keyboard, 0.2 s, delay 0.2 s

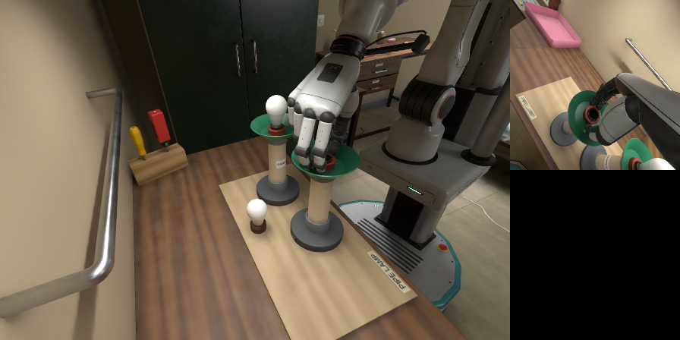R 130 307 458, 0 100 2, -68 1 -74, 51, tips 21 31 176, 33 103 178, 9 103 178, -14 57 94, -30 56 84. Base. Camera 555, -4 59 81, 100 6 0

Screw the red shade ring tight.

> a1 q13
